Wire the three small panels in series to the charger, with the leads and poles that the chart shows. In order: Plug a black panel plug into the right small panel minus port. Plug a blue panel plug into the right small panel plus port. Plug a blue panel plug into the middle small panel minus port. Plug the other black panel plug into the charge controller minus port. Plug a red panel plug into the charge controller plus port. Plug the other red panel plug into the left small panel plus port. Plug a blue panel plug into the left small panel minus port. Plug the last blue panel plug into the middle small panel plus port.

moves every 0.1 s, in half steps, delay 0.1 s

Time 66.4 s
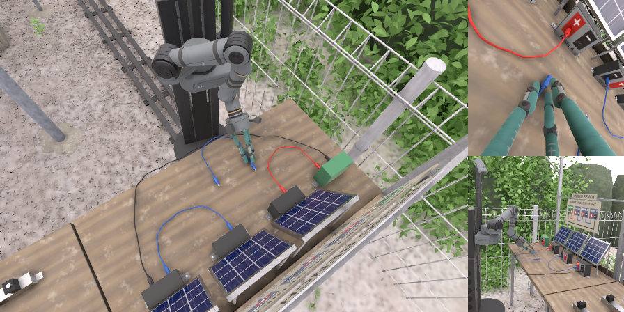C562 R529766387534564432529424443027e510659437

R500510497
R500510497
R500510497501500501473
hold
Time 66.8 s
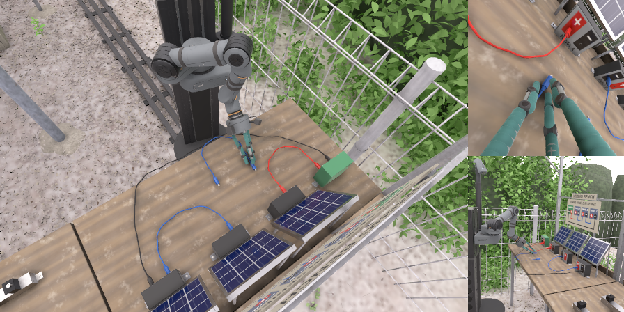C562 R529766386535564431529423443027e511661436

hold
hold
hold
hold
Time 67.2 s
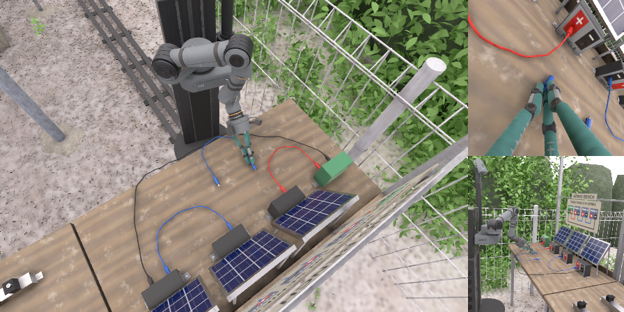C562 R529767386535564432530423443011e511661436

hold
hold
hold
hold
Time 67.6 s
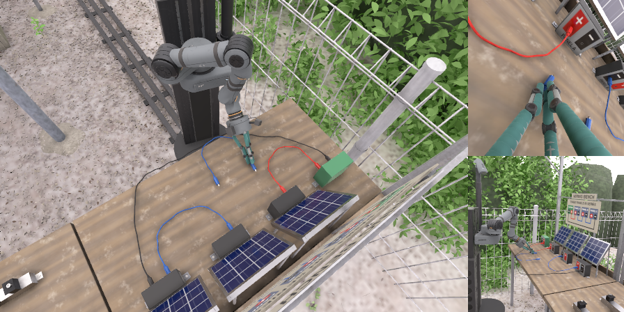C562 R529767386535564432530423443010e511661435

R504480486500498500500
R509458468500496500500
R517454444501492499500
R524464425500490500500
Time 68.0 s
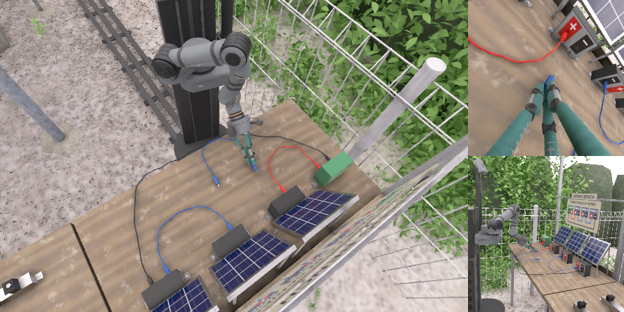C562 R531762382536565433531424443010e508657432

R529480412500490500500
R531494411499490499500
R526500421499490499500
R521500433500492500500
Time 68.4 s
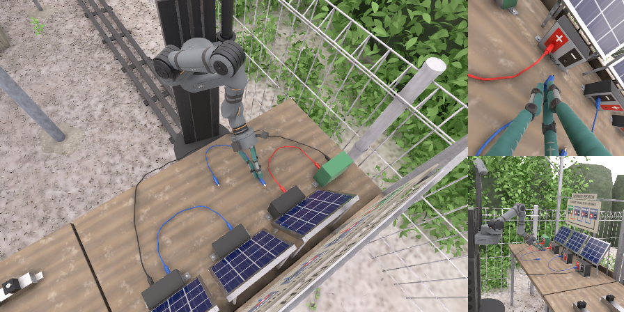C562 R537759363541565435535424446010e501652416

R516500449500494500500
R512500462499494499500
R505500479
hold
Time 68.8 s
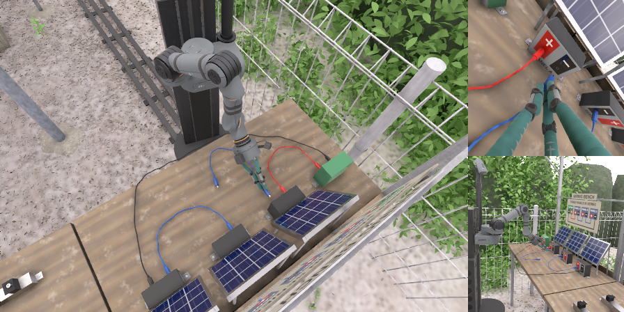C562 R540759352544564437537423448010e498653407

R500500500
hold
hold
R508500491
